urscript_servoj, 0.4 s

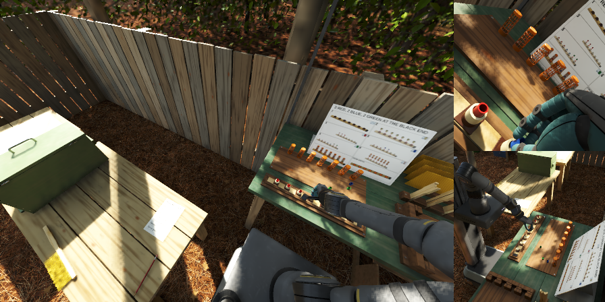R joints 62 36 62 137 50 -27 -71, 446 3 65, 4 0 -100, 100 0 4, 4, tips 13 31 104, 21 47 105, 5 48 105. Torso joints 578. Base. Camera 5 198 725, 54 33 -77, 52 -86 0
servoj([1.0835, 0.6277, 1.0747, 2.3964, 0.8712, -0.4745, -1.2428])
rq_move(243)
set_thumb([0.013, 0.031, 0.104])
set_index([0.021, 0.047, 0.105])
set_middle([0.005, 0.048, 0.105])
set_torso([0.578])
set_base([0.000, 0.000, 0.0000])

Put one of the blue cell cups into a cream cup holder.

servoj([1.0754, 0.6544, 1.0632, 2.3955, 0.8446, -0.4942, -1.2328])
rq_move(255)
set_thumb([0.013, 0.036, 0.102])
set_index([0.020, 0.043, 0.104])
set_middle([0.005, 0.046, 0.104])
set_base([0.000, 0.000, 0.0001])
